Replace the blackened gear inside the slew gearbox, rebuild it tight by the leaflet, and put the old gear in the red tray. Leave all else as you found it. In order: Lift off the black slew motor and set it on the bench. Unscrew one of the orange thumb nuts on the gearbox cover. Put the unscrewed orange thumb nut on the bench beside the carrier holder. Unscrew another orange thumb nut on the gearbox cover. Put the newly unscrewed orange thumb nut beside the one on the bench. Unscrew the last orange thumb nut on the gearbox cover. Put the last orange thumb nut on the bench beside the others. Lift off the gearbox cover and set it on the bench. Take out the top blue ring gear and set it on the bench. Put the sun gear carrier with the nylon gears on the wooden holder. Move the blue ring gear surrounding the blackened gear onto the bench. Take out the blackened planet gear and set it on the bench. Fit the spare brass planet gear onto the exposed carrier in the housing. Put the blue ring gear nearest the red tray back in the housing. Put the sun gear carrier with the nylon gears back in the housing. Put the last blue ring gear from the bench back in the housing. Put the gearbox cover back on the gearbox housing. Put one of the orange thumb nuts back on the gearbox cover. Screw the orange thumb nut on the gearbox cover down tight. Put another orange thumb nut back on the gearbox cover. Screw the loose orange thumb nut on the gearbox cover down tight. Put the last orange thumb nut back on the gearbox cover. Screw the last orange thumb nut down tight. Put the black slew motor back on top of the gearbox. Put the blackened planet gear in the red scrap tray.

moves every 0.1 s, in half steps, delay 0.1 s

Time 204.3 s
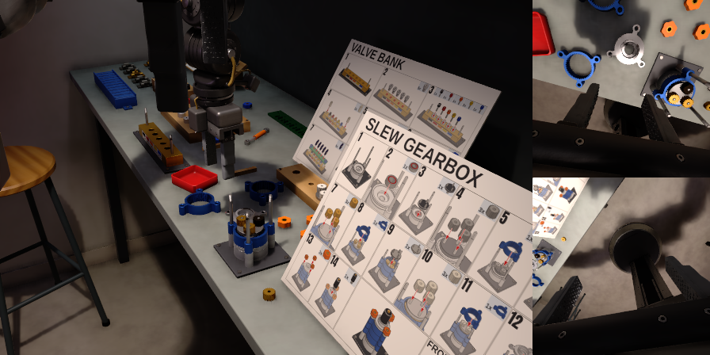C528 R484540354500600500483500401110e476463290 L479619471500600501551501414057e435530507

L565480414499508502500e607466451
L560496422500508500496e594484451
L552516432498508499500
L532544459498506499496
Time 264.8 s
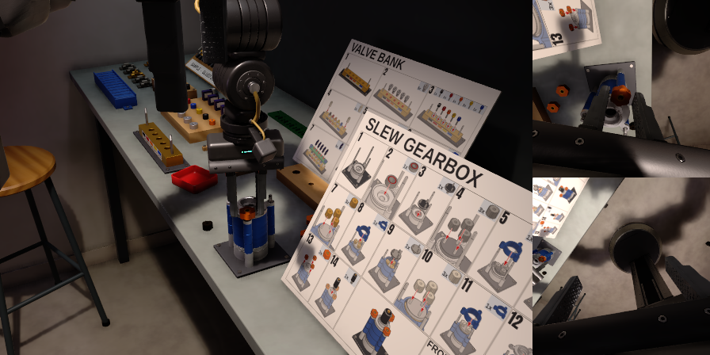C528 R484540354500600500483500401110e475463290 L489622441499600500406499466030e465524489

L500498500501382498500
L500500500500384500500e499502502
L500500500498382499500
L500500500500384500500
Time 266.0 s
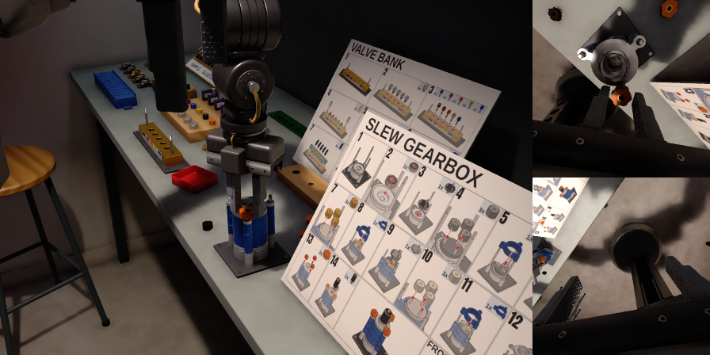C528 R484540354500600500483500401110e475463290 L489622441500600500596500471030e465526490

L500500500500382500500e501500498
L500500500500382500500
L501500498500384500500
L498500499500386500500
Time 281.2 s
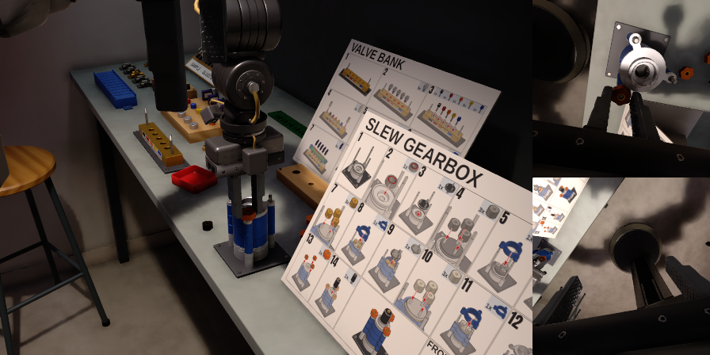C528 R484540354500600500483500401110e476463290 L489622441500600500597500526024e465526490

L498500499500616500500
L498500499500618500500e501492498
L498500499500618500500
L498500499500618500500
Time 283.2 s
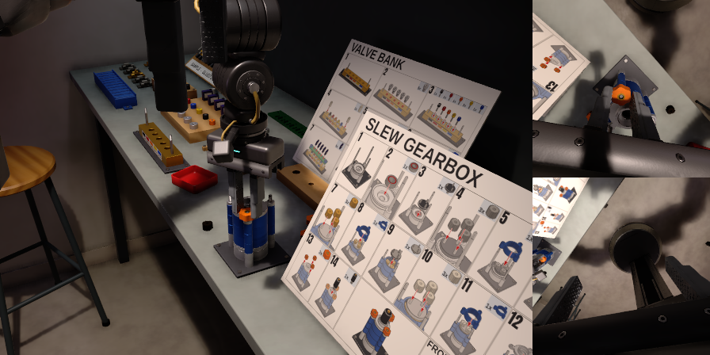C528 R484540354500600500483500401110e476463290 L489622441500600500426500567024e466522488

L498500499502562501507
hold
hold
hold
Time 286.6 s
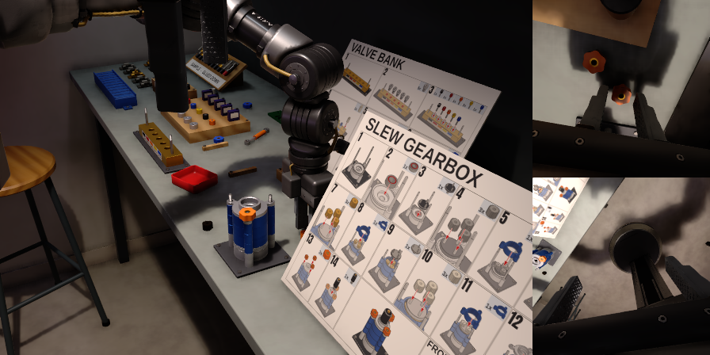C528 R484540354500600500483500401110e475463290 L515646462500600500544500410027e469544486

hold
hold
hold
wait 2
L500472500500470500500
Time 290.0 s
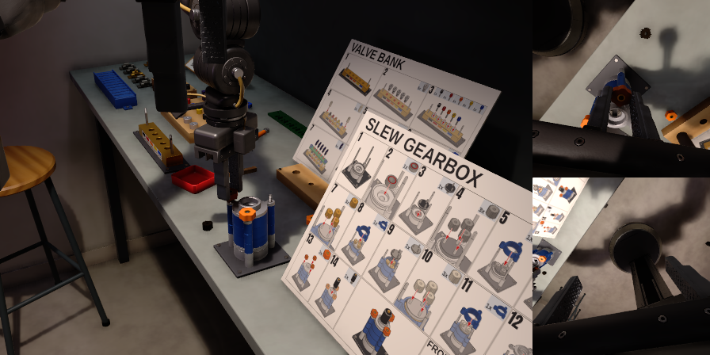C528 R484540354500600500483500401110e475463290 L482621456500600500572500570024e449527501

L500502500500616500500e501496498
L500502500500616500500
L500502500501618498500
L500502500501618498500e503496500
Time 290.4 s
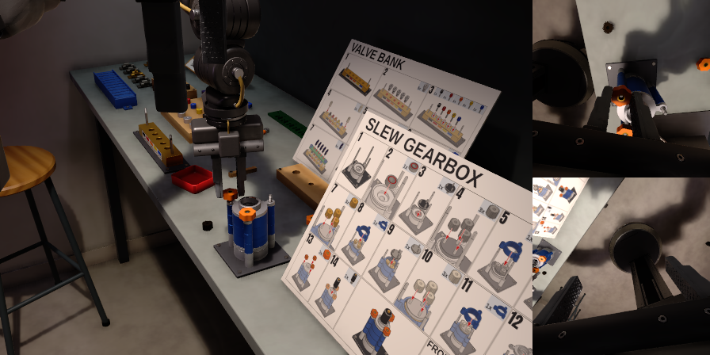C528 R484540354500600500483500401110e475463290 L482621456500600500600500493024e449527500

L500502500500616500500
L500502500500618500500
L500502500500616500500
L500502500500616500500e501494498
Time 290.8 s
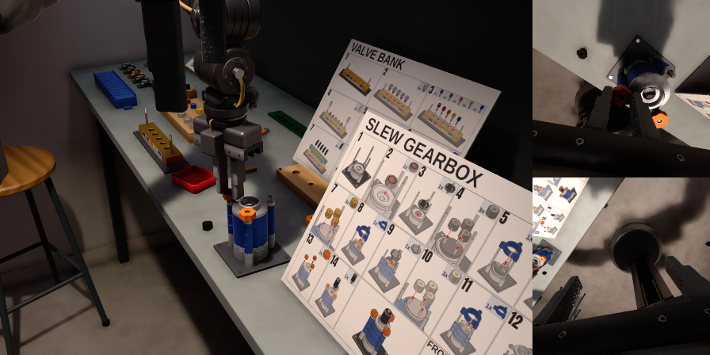C528 R484540354500600500483500401110e476462290 L482621456500600500562500421024e450526500

L500502500500616500500
L500502500501616498500
L500502500500618500500
L500502500500616500500
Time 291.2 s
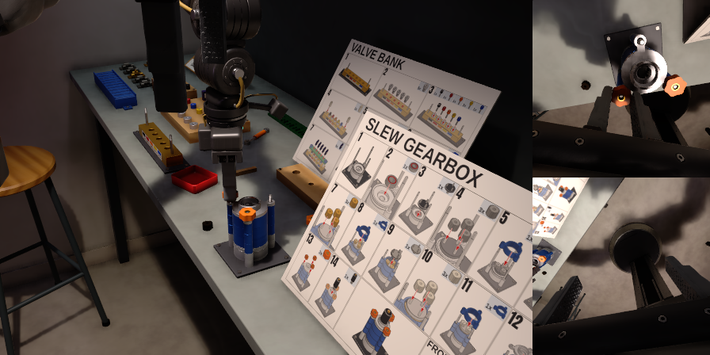C528 R484540354500600500483500401110e476462290 L482622456500600500483500401024e450526500

L500502500500616500500e503496497
L500502500500616500500
L500502500500618500500
L500502500500618500500e501496498
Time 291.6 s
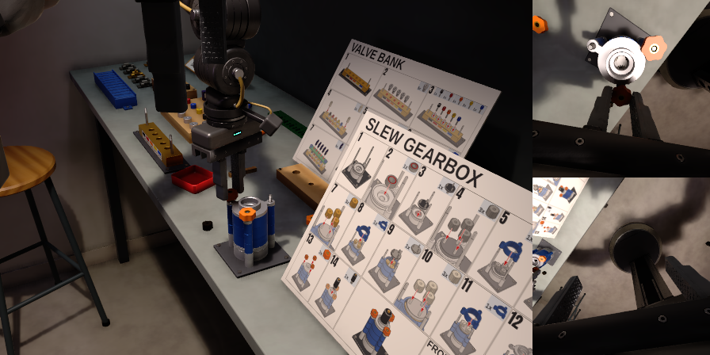C528 R484540354500600500483500401110e475463290 L482622456500600500416500446024e450526500

L500502500501618498500
L500502500501616498500
L500502500500614500500e503498500
L500502500500612500500
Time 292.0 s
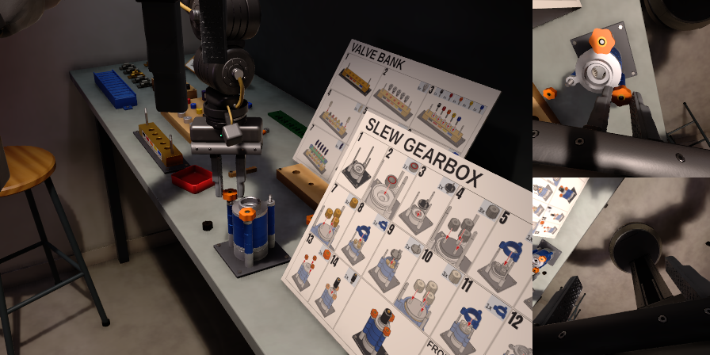C528 R484540354500600500483500401110e475463290 L482622456500600500404500527024e450525500

L500502500500600500510
L500502500500562500506
L500502500500524500500
hold
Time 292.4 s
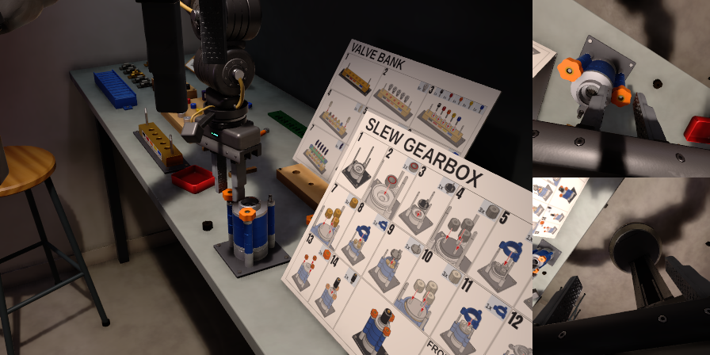C528 R484540354500600500483500401110e476462290 L482622456500600500433500575031e450525500

hold
hold
hold
L500498500500454500500e498496499
L500498500500408500500
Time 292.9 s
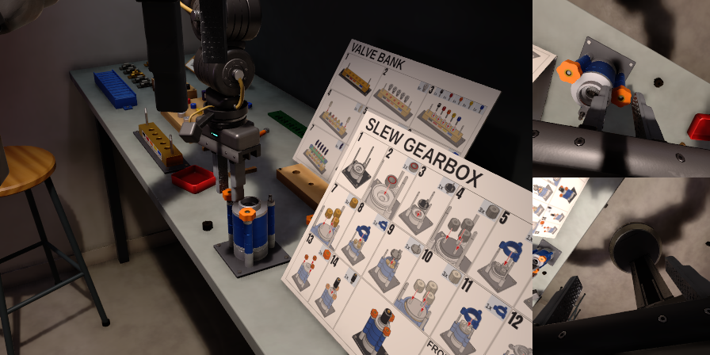C528 R484540354500600500483500401110e475463290 L481622456500600500432500573030e450525500

L500500500500384500500
L500500500500382500500e502498501
L500500500500382500500
L501500498500386500500
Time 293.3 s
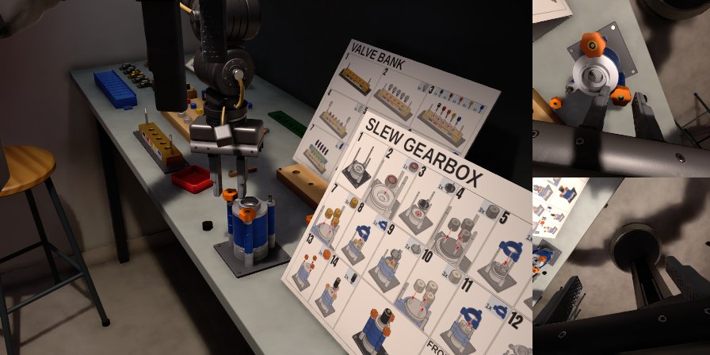C528 R484540354500600500483500401110e476462290 L481622457500600500400500501030e450525500

L498502499500384500500
L500498500500384500500e497500500
L500498500500384500500
L500498500500384500500
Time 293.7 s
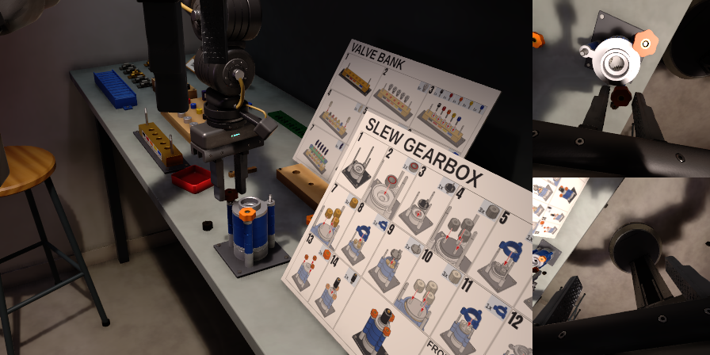C528 R484540354500600500483500401110e475463290 L482622456500600500432500427030e450526500

L500498500500382500500e500500500
L500500500500382500500
L500500500501384498500
L498500499500384500500e500502500
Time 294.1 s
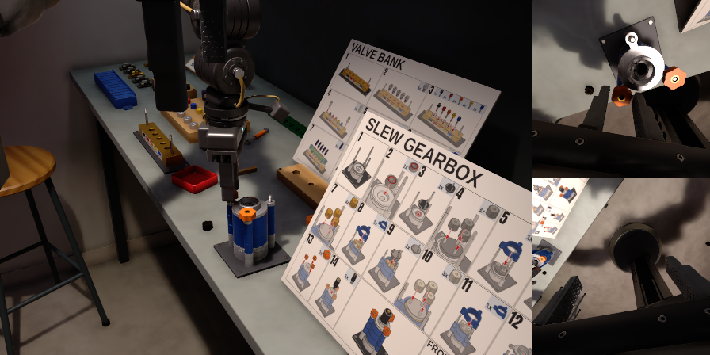C528 R484540354500600500483500401110e475463290 L482622456500600500509500400030e449526500

L498498499500382500500
L500500500500382500500
L500500500500384500500e500500500
L500500500500384500500
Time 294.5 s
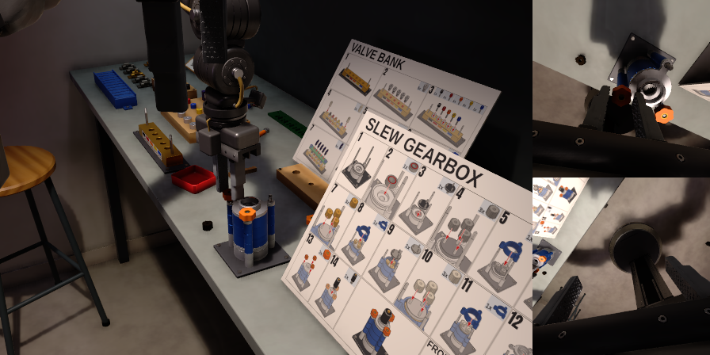C528 R484540354500600500483500401110e475463290 L482622456500600500580500440030e449527500

L498498499500384500500
L498500499500384500500e501498498
L500500500500384500500
L501498498500384500500
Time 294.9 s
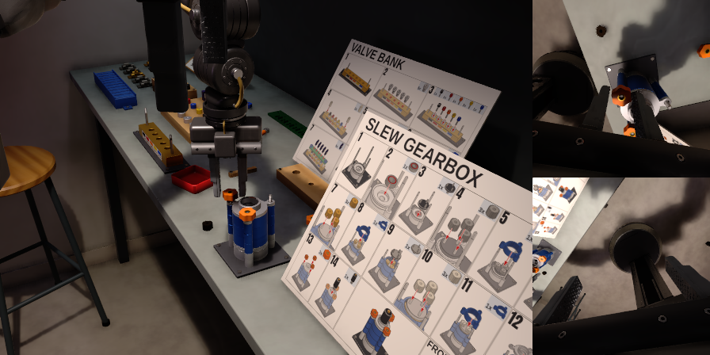C528 R484540354500600500483500401110e475463290 L481622456500600500598500519030e450526500

L501498498498384499500
L500500500498386499500e496500502
L499500502500388500500
L500500500499400502469
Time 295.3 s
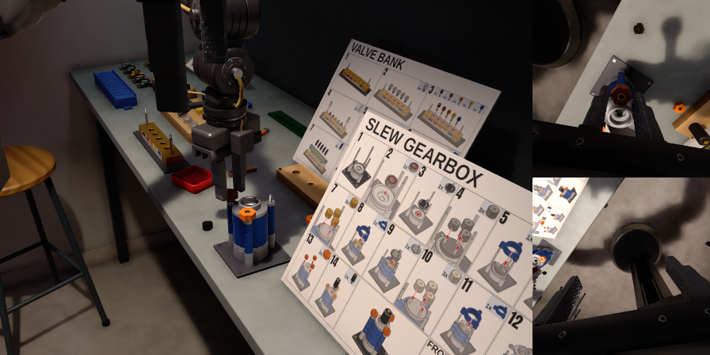C528 R484540354500600500483500401110e475463290 L482621456501600500552500585030e449527500

L498500499499436502500
L500500500500476500500
hold
L500500500500500500500
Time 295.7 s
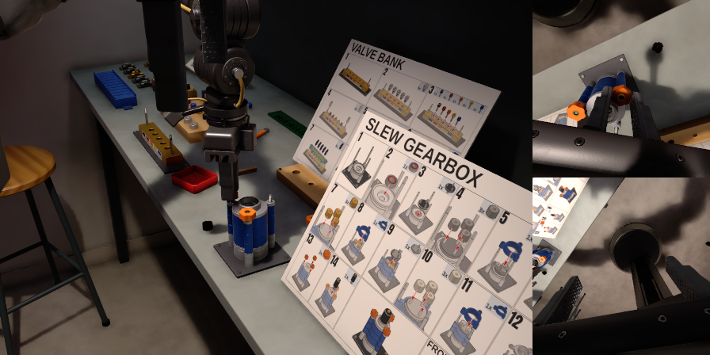C528 R484540354500600500483500401110e475463290 L482621456500600500517500599024e449528501

hold
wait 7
L500502500500546500500
L500502500501592498500e503496500
L500502500501614498500
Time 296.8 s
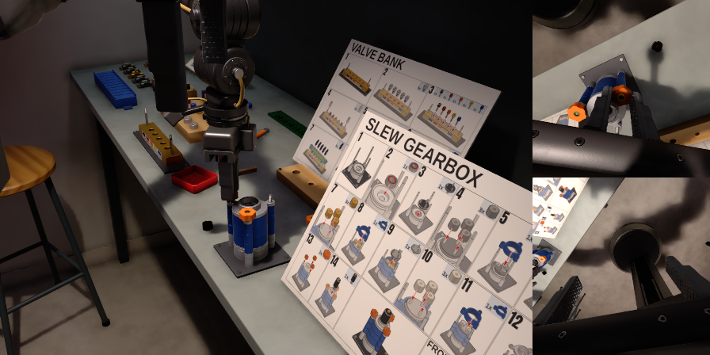C528 R484540354500600500483500401110e475463290 L482621456500600500537500593024e449527501

L500502500500618500500
L500502500502616501500
L500502500501616498500e503492497
L500502500501616498500
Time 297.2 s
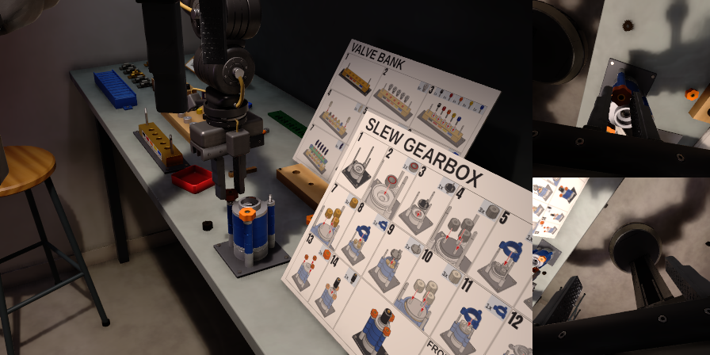C528 R484540354500600500483500401110e476462290 L482621456500600500593500536024e449527500

L500502500500618500500
L500502500501616498500
L500502500501616498500
L500502500500616500500e501496498
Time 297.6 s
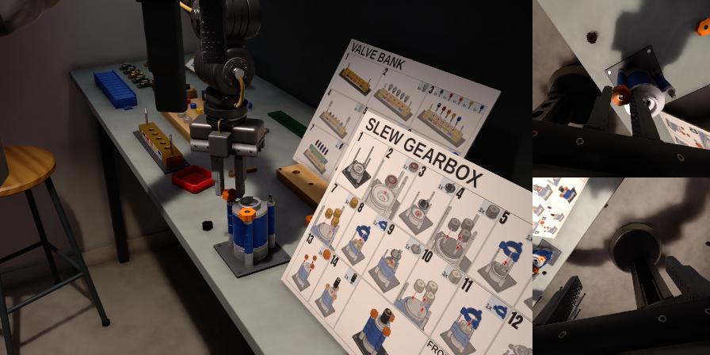C528 R484540354500600500483500401110e476462290 L482621456500600500589500454024e449527500

L500502500500616500500
L500502500500618500500
L500502500500618500500e501496498
L500502500500616500500
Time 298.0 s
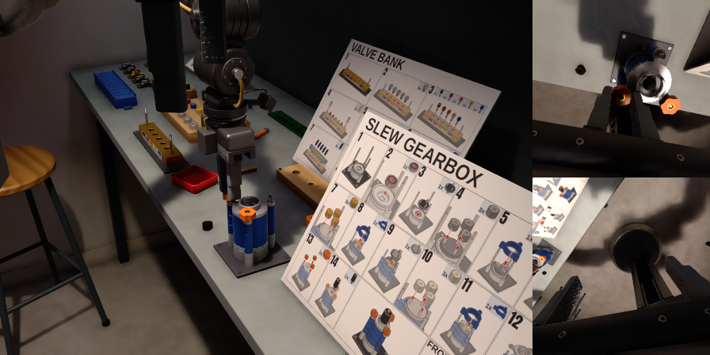C528 R484540354500600500483500401110e475463290 L482622456500600500526500403024e450526500

L500502500500618500500
L500502500500616500500
L500502500500616500500e501496498
L500502500500616500500
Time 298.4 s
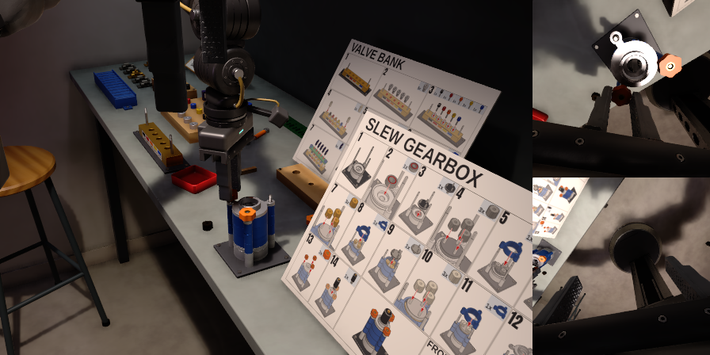C528 R484540354500600500483500401110e475463290 L482622456500600500445500416024e450526500

L500502500501616498500
L500502500501616498500e501496498
L500502500501616498500
L500502500501616498500
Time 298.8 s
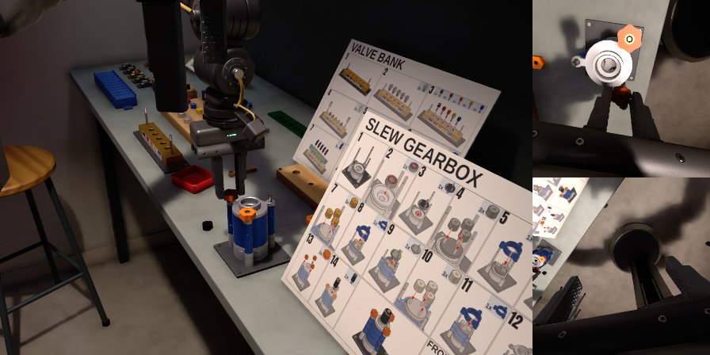C528 R484540354500600500483500401110e475463290 L482622456500600500401500485024e450525500

L500502500500614500500
L500502500500612500500e504494498
L500502500500600500510
L500502500500562500506
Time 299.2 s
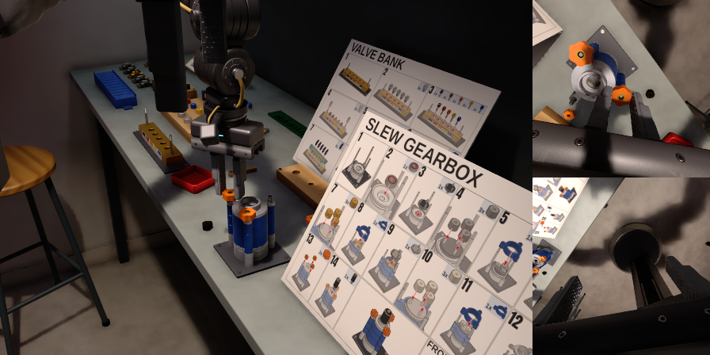C528 R484540354500600500483500401110e476462290 L482622456500600500420500560024e450524500

hold
hold
hold
hold
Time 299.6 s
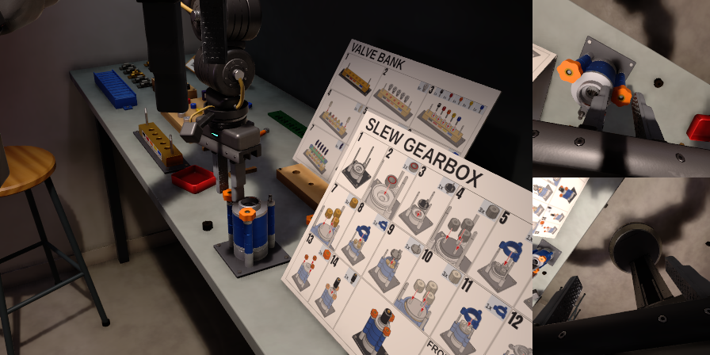C528 R484540354500600500483500401110e476462290 L482622456500600500433500574030e450524500

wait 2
L500498500500454500500
L500498500500408500500
L498500499500386500500e500500500
L500500497500386500500
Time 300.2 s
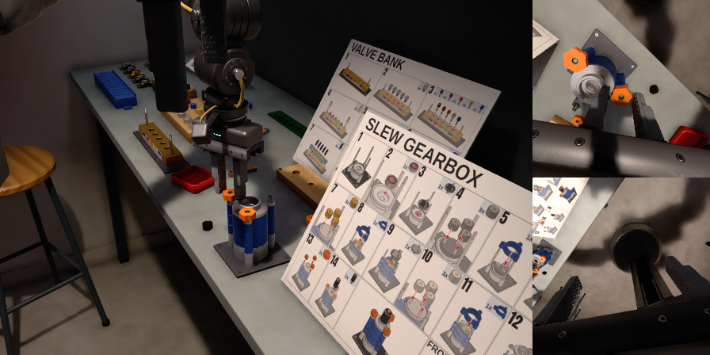C528 R484540354500600500483500401110e476462290 L481622456500600500409500540030e450525500

L501498498500382500500
L500500500500382500500
L500500500500384500500e499498502
L500500500500384500500
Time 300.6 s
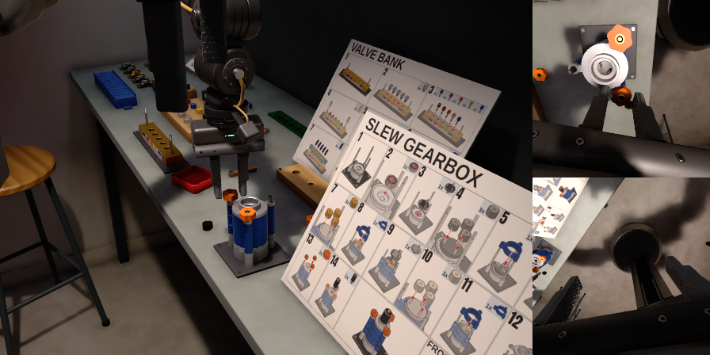C528 R484540354500600500483500401110e475463290 L482622456500600500409500459030e450526500

L500498500501384498500
L498500499500384500500
L500500500500384500500e499500502
L500500500500384500500
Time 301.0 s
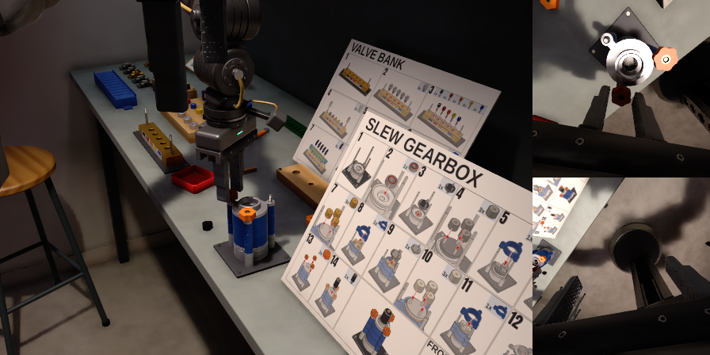C528 R484540354500600500483500401110e476463290 L481622456500600500469500405030e450526500

L500498500500384500500
L498498499500384500500e499498502
L500500500500382500500
L500500500500384500500
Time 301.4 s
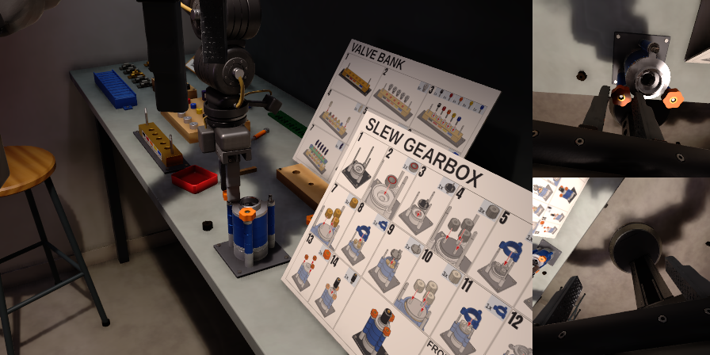C528 R484540354500600500483500401110e476462290 L481622456500600500550500413030e450526500

L500500500500384500500e500502500
L498500499500386500500
L501500498500384500500
L500500500500384500500e500500500
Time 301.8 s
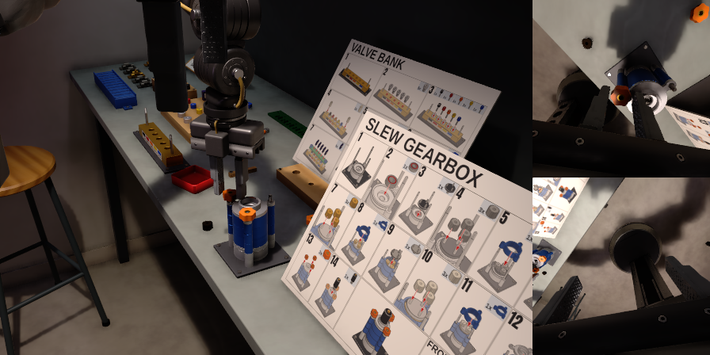C528 R484540354500600500483500401110e476462290 L481622456500600500598500479030e449527500

L500498500500384500500
L498498499500384500500
L498500499500382500500e500504500
L500500500500388500500
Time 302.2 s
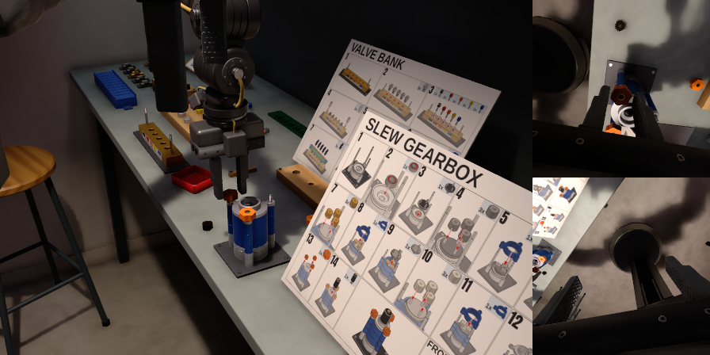C528 R484540354500600500483500401110e475463290 L481621456500600500581500559030e449527500

L500500500500406500500
L500500500500428500469e501496498
L500500500498460499500
L500498500500486500500
